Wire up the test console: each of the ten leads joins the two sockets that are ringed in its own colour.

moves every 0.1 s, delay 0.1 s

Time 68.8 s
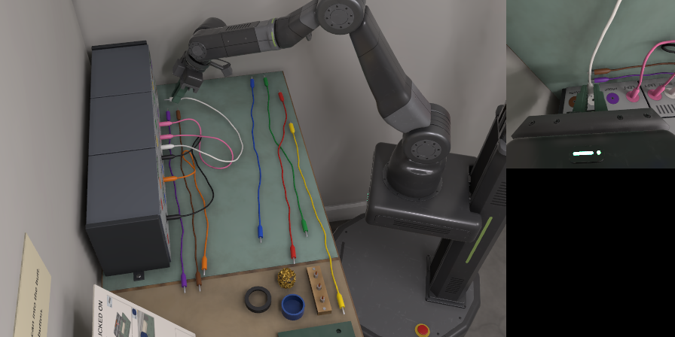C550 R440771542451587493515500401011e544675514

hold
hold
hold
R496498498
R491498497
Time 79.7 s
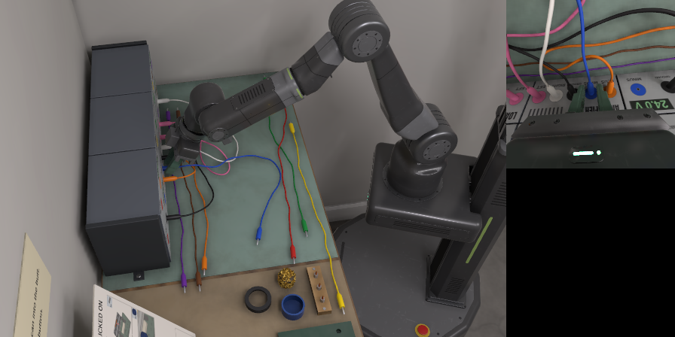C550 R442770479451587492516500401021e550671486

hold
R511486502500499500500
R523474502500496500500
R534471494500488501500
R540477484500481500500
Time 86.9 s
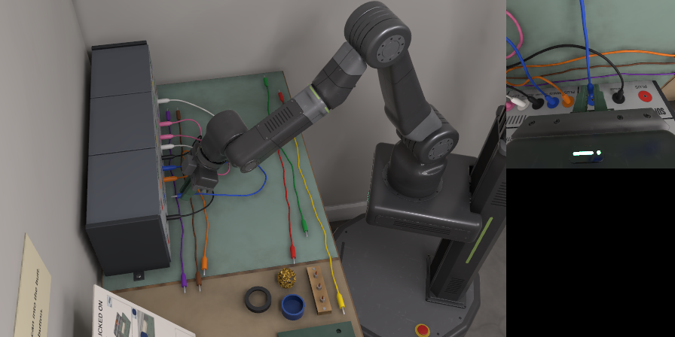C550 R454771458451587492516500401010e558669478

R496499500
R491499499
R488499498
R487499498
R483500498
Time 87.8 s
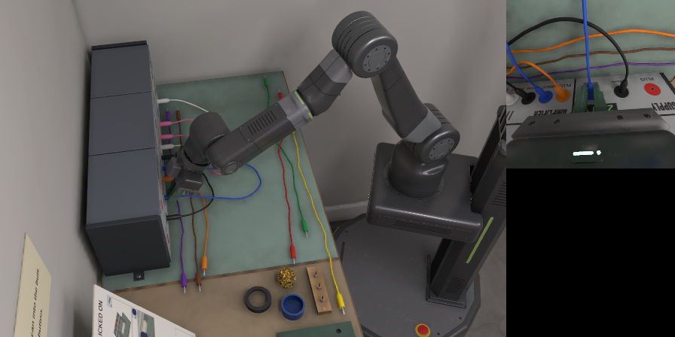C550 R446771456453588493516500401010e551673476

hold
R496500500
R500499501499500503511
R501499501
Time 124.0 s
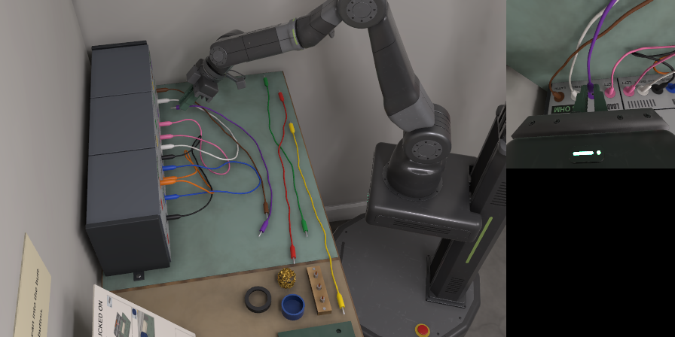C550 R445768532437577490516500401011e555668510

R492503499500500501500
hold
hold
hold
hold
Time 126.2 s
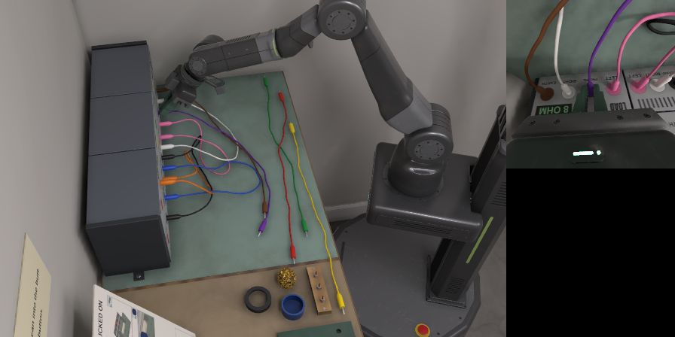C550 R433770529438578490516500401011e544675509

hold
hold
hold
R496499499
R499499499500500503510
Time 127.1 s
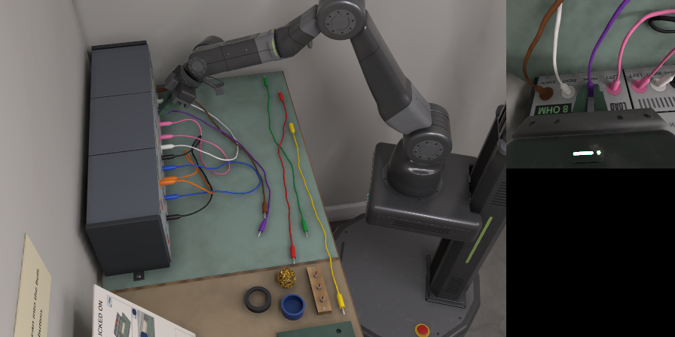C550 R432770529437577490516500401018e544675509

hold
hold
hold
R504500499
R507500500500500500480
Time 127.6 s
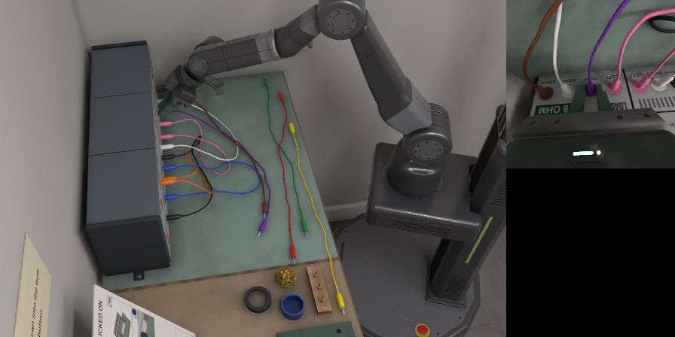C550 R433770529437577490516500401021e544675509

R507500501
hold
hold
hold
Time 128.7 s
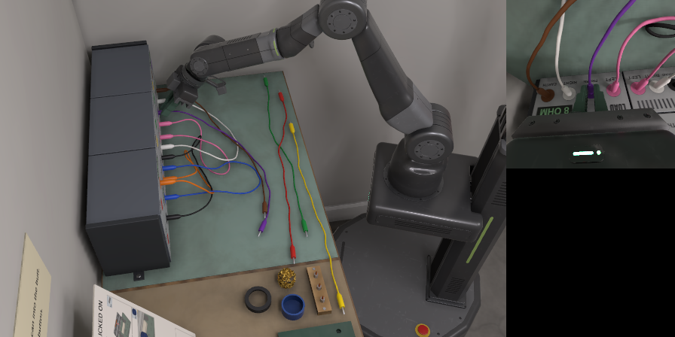C550 R434770529439578490516500401011e544675509

hold
R494500499
R500499500500500503510
R501499499
hold
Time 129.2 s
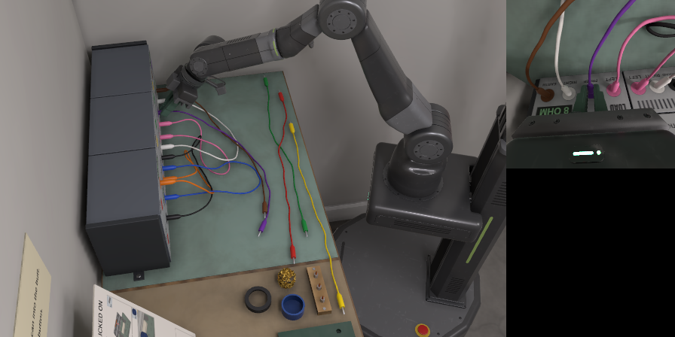C550 R434770529438578490516500401011e544675509

hold
hold
R501498500
hold
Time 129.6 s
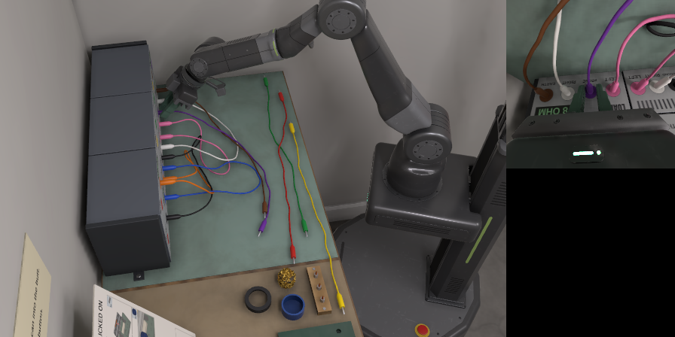C550 R433771529437577490516500401021e545674509

hold
hold
R509484501500499500500
R518469500500498500500
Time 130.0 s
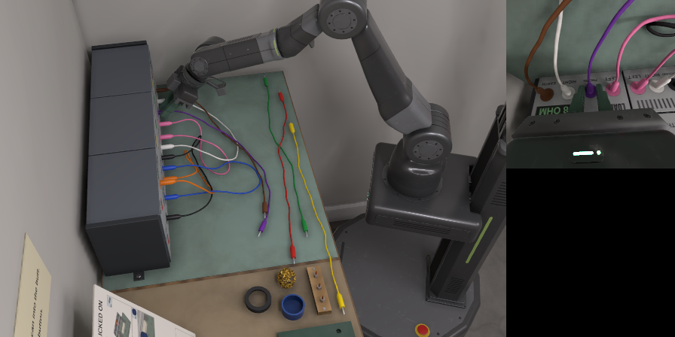C550 R434770529437577490516500401021e545674509

R528460493500495500500
R535463482500491498500
R538472468501486496500
R539485455502483494500
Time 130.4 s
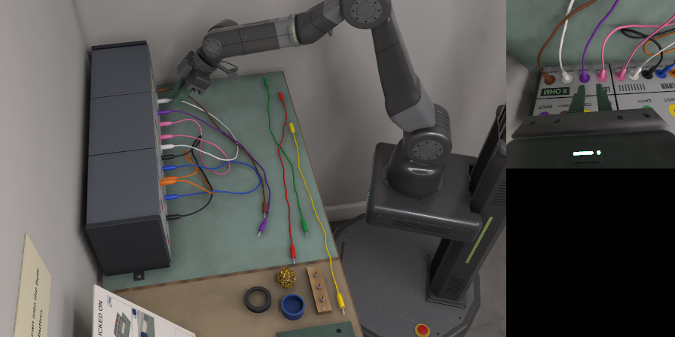C550 R445756526438577485523500403021e559666507

R538495448502482494500
R537499446502482494500
R537501445503482494500
R536502445503482494500
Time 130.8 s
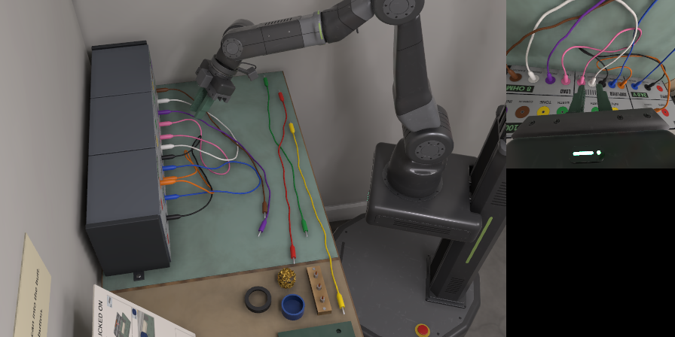C550 R461752505450583474547500412021e571660502

R536502446503482495500
R536502447504481495500
R537503447504481495500
R536506448504482495500
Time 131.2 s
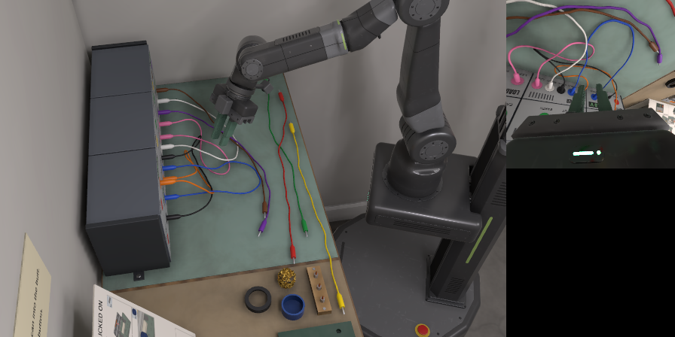C550 R477753482465588467569501428021e580658496

R535511449504484496500
R534517451504485497500
R532525455504486497500
R528531459504489497500
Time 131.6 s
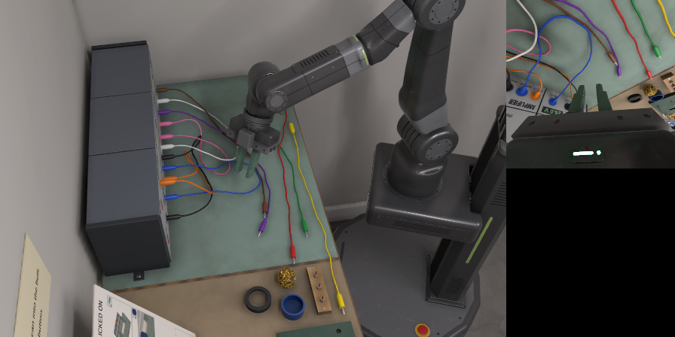C550 R492758460478592466585500447021e584657492

R522529468503492498500
R516522478502494499500
R509511490
hold
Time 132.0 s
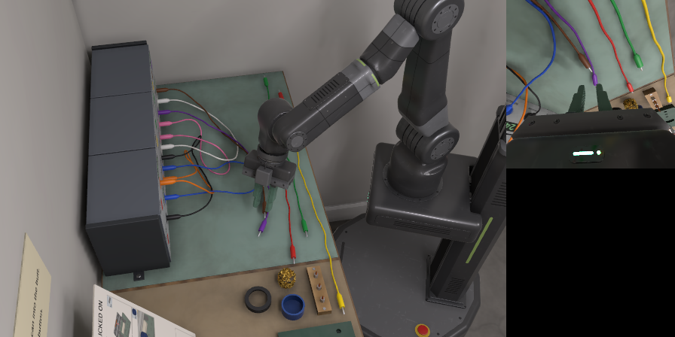C550 R502770446485594469591500459021e581658485

hold
R500499501
hold
hold
hold
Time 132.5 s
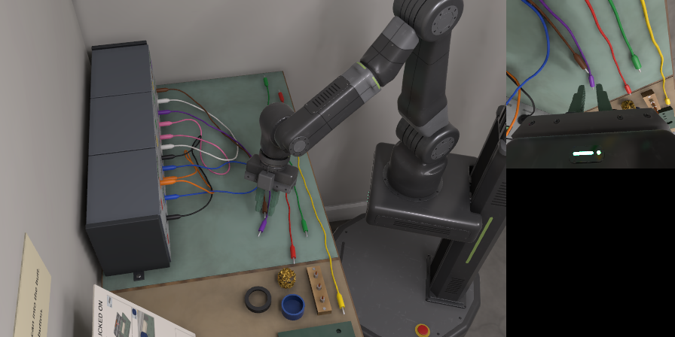C550 R502770445486594469591500459021e581658485

R500500501
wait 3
R499508496500498500500
R498517492500497500500
R498520492500497500500
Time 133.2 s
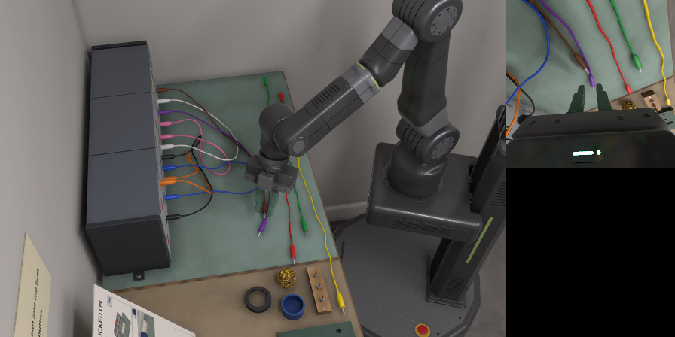C550 R502772444486594468592500460021e580659484

R499518494500497500500
R500513497
R500507499
hold
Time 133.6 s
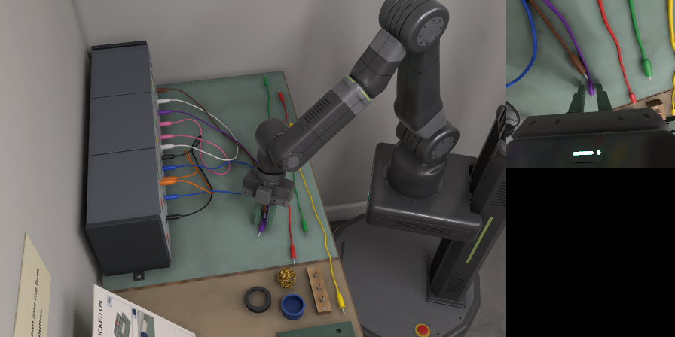C550 R501780441488594468593500464021e574661480

hold
R501500501500500500479
hold
hold
hold
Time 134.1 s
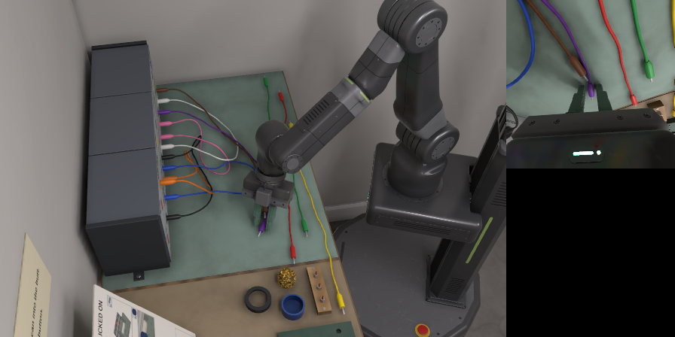C550 R501781441488594468593500464021e573661480

hold
hold
hold
hold
R502486503500502500500
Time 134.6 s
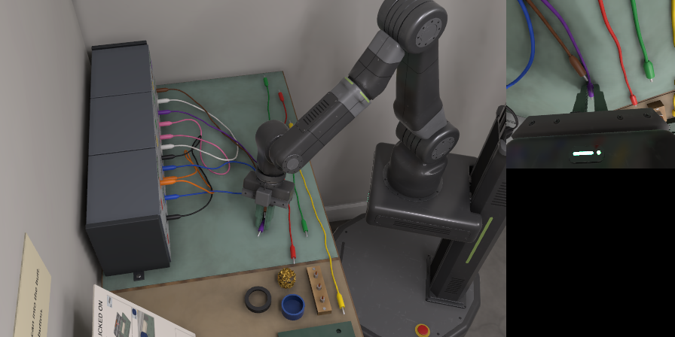C550 R501781441488594468593500464011e573661480

R502472508500504500500
R501461515500505500500
R498459523500507500500
R490464535500510500500
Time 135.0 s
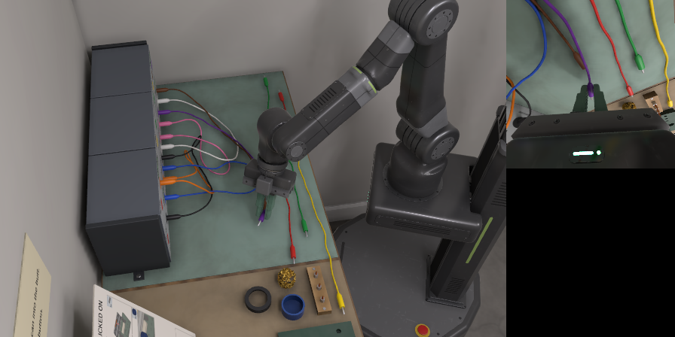C550 R501771445486594469591500459011e580658485

R483473546500511500500
R477481553500512500500
R475486556500513500500
R474489557501513500500
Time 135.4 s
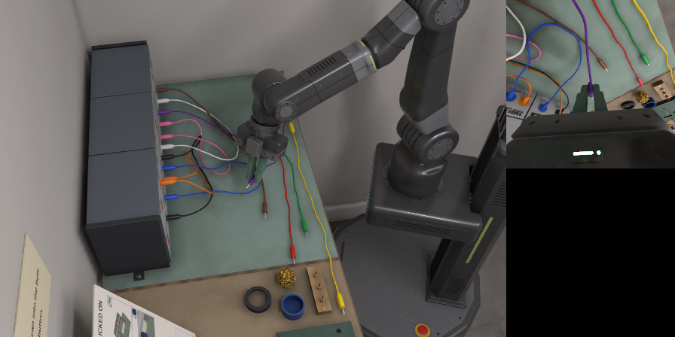C550 R495758463481594471584500445011e585656492

R474490557501512500500
R474490557501512500500
R473491558500513500500
R473491558500513501500
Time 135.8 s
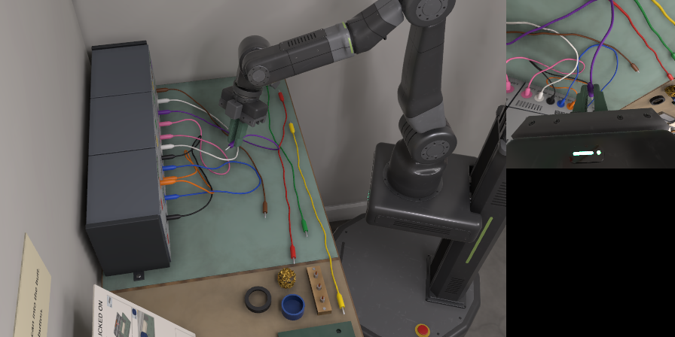C550 R483753488477594475572499430011e580657496

R474491557501512501500
R474490557501512500500
R474490557500513500500
R474490557500513500500
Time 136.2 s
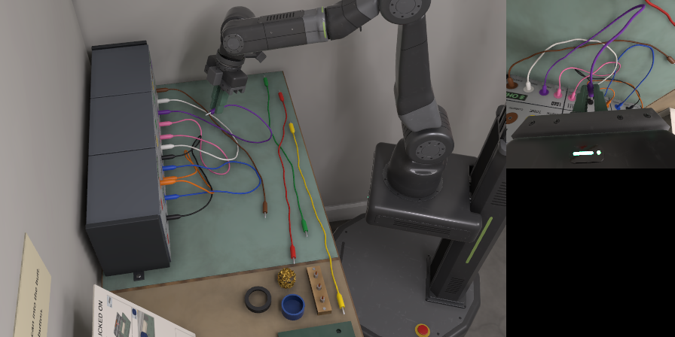C550 R471749513472594480558499418011e571660502

R474490556501513500500
R474491554501512501500
R475492551501512501500
R473494545500512501500
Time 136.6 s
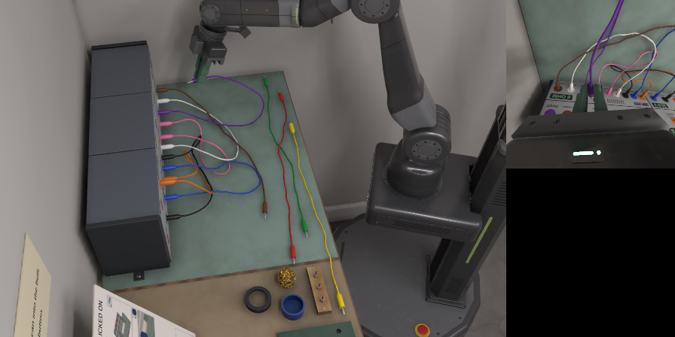C550 R459745537469594486541499409011e560666510

R471497537500512500500
R469503523501511500500
R469507510501510501500
R474507501500508501500
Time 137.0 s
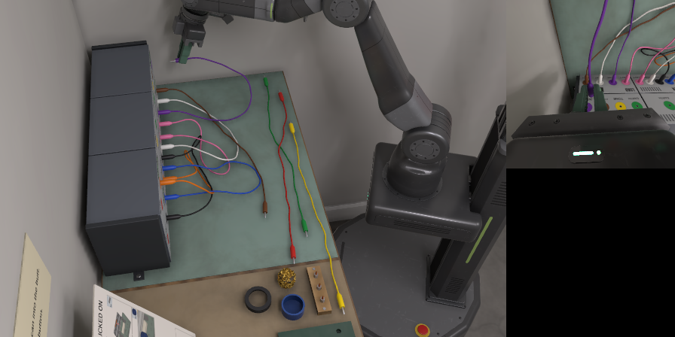C550 R446745553468594491524500403011e547674517

R482505499500505500500
R491502498
R498500498500501501500
R501499499
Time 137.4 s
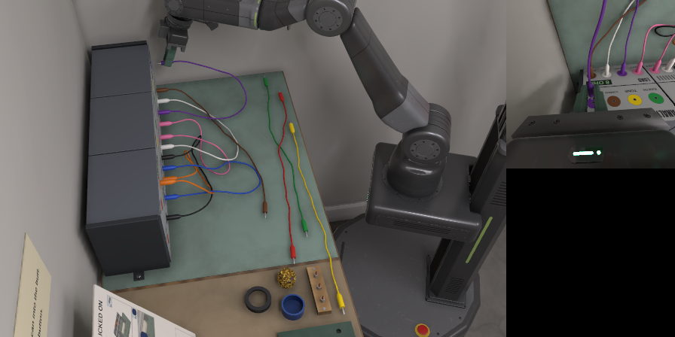C550 R437747554467594494516500401011e540679518

hold
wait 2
R501499499
hold
R501498499
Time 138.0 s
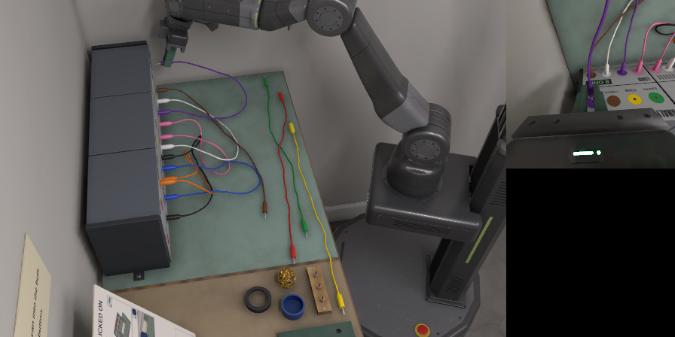C550 R437747553466594494516500401011e540679518

hold
R501499499
hold
R500499499
R497499499
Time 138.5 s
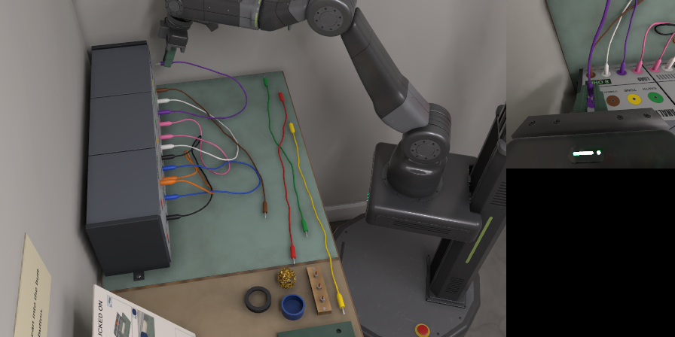C550 R437747553466594494516500401011e540679517

R493500498
R490500498
R486500498
R480501497
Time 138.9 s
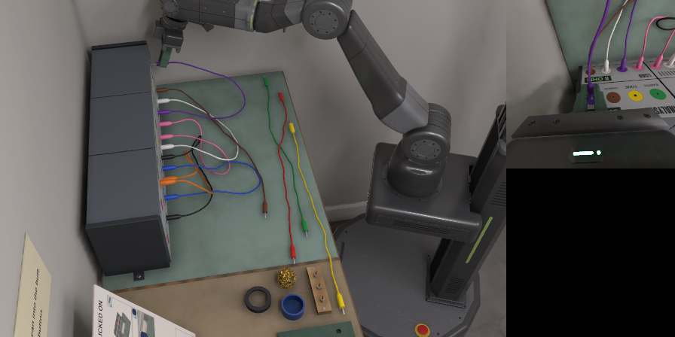C550 R433747553466594494516500401011e538681518

R482502497
R487502498
hold
hold
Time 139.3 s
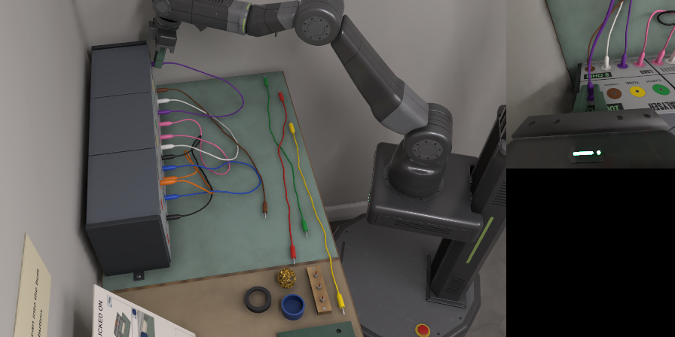C550 R431747552469595494516499401011e533686518

hold
hold
R495501499
R500500500500500503510
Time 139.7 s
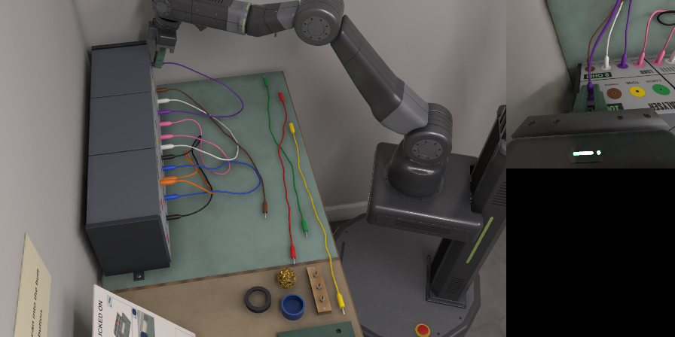C550 R431747552469595494516499401011e533686518

R501499500
R500499499500500502500
hold
hold
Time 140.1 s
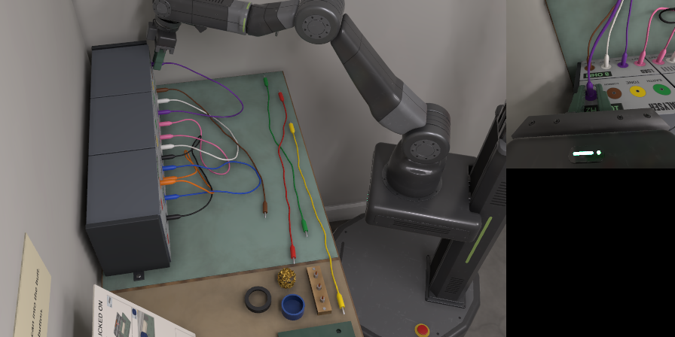C550 R430748552467594494516500401021e534684518

R502498500
hold
hold
hold
R512485501500498500500
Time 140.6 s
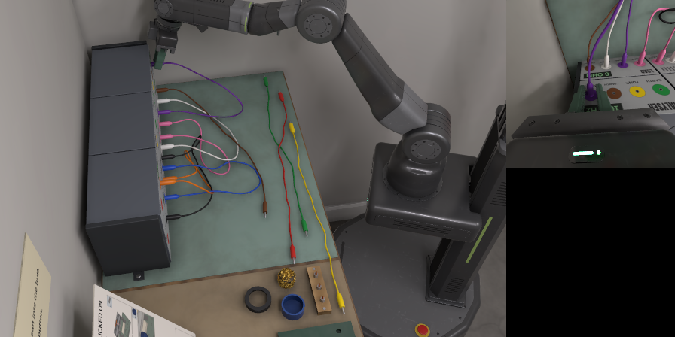C550 R431747552466594494516500401021e535684518

R525473499500495500500
R537473484500488500500
R543484465500482500500
R542496452500478500500
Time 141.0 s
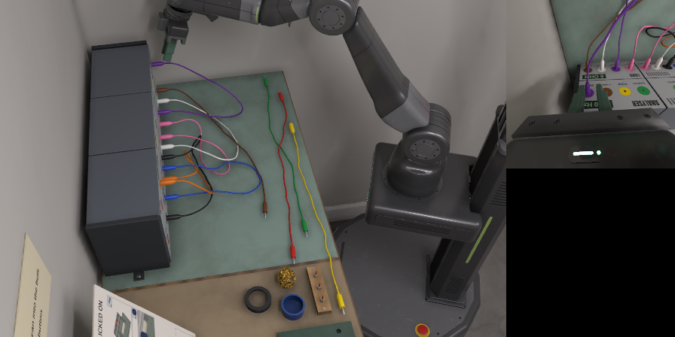C550 R440739550467594491525500403021e544676516

R539506447500476500500
R536512444500475499500
R536513443500476499500
R536513444500476500500
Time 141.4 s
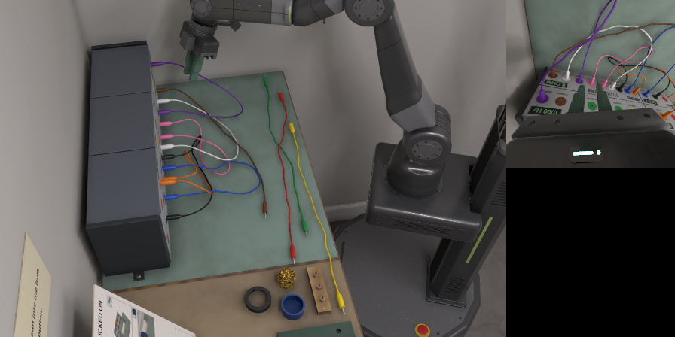C550 R457741528472594481557500418021e559665508

R536513445499476500500
R536513445499476499500
R536514445500476499500
R536515445500476500500
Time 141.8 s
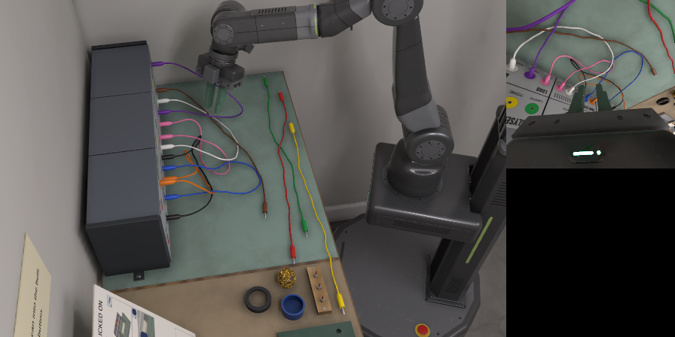C550 R473747504481594472582500443021e570661501

R536516446499477500500
R535519448499478500500
R533524449500480500500
R532529451500482500500
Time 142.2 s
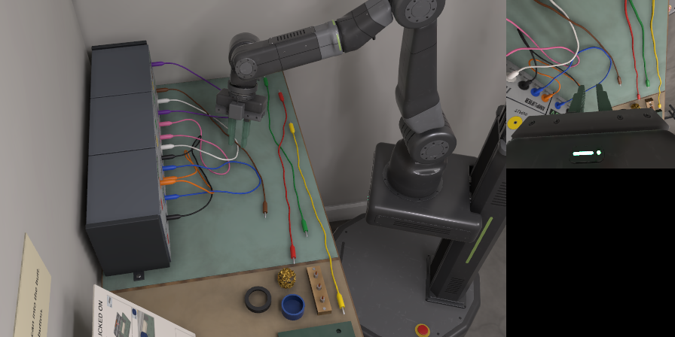C550 R488755480491594467597500475021e577658496

R530533455500485500500
R524529465499489499500
R517521476499492499500
R509510488
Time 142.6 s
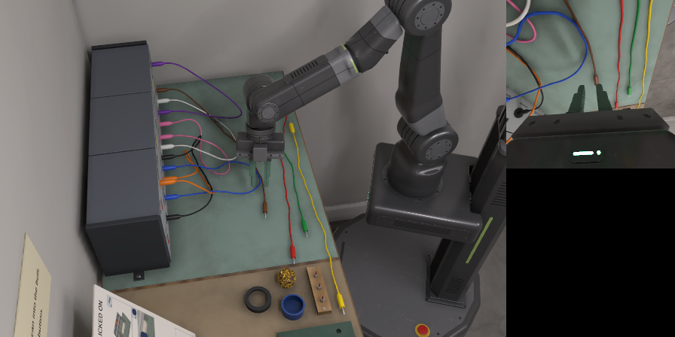C550 R501768461499594466600500497021e577659490

R503503497
hold
hold
hold
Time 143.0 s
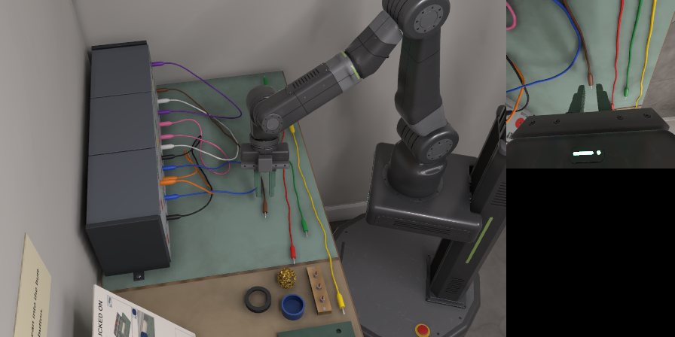C550 R503771458501594466600500501021e576659488

hold
hold
R500499501
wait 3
R501509498
R502518495
R502520494
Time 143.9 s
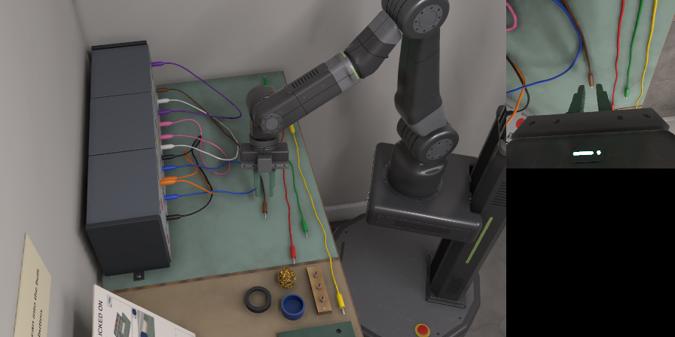C550 R503772457501594466600500501021e575659488

R501518495
R501513497
R501507499
hold
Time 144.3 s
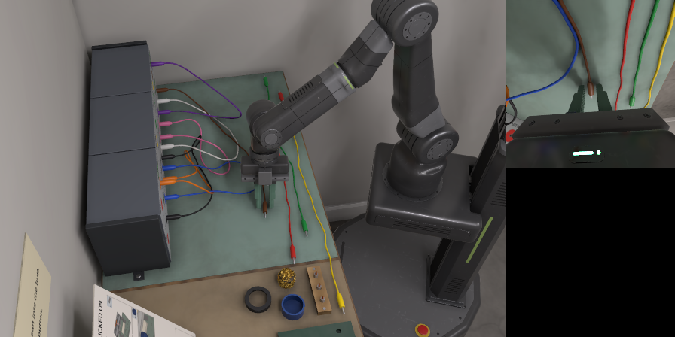C550 R503780455501594466600499501021e570661486

R501500501
R501500501500501501479
hold
R501500501500500500500
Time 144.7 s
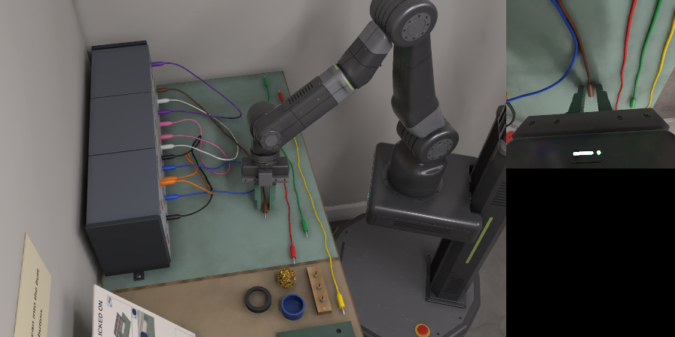C550 R503781455500594466600500500021e570661485

hold
hold
hold
hold
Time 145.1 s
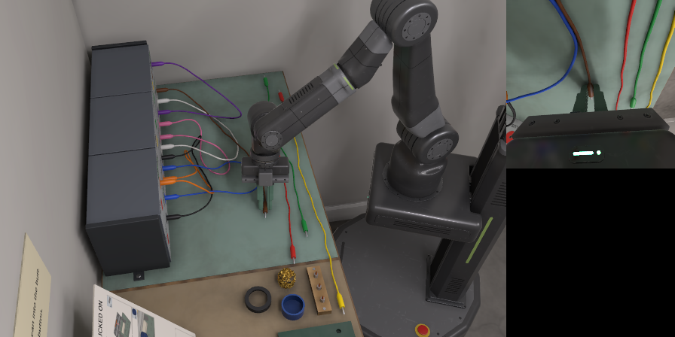C550 R503781455500594465600500500010e570661485

R500500500
hold
hold
hold
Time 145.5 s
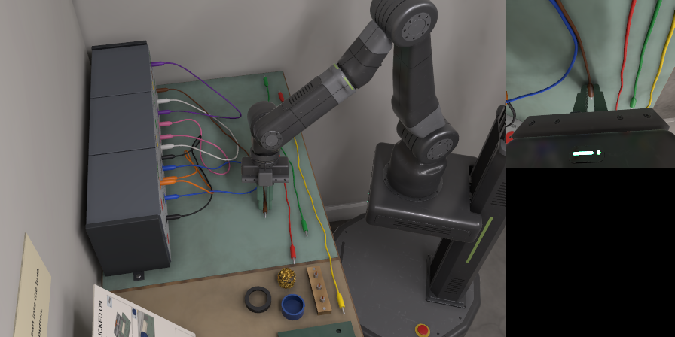C550 R503781455500594466600500500010e570662485

R501486504500502500500
R500471508500505500500
R497461516500508500500
R492458524500511500500
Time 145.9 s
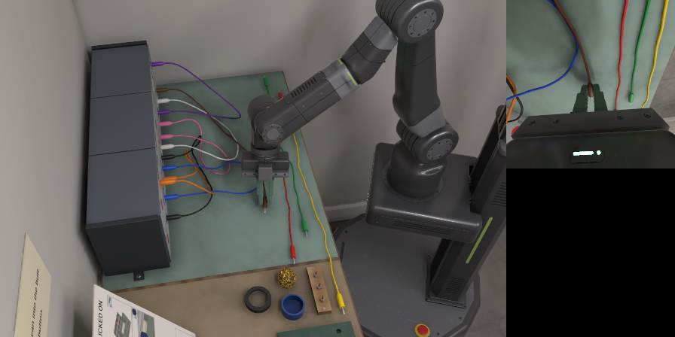C550 R503773458498594466600500495010e577659489

R484463535500516500500
R477471544500519500500
R471479551500520500500
R468484555501521500500
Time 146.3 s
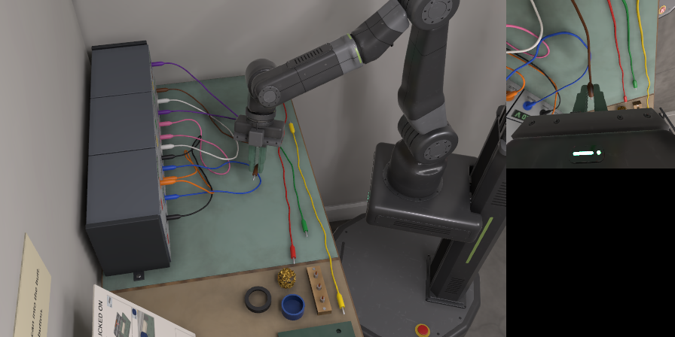C550 R496759471491594466597500474010e582657494

R467487556501522500500
R468487556500522500500
R468487557500522500500
R467488557501522501500
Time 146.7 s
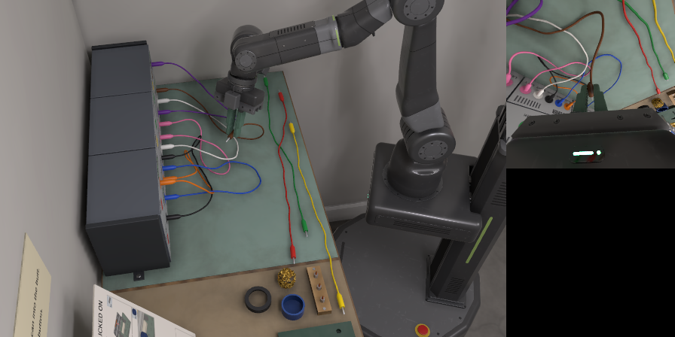C550 R482753495482594471583499445010e576659499

R467488556501522501500
R468487556501522500500
R469488554500521500500
R469490551500521501500
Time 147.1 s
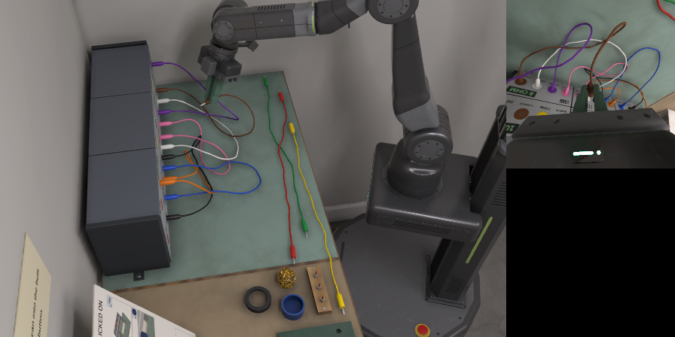C550 R467747520473594479561499421010e566662505

R468492545501520501500
R467495538501519500500
R466501524500518500500
R466506511500515501500
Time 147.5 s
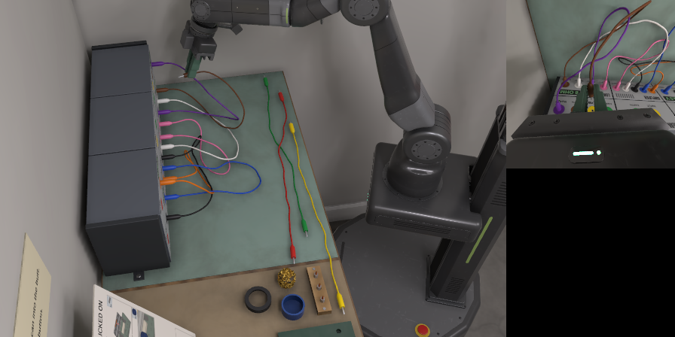C550 R452744540469594488534499406010e554668512

R472507501501511501500
R481505498501507501500
R491502498500504501500
R498500499500501500500
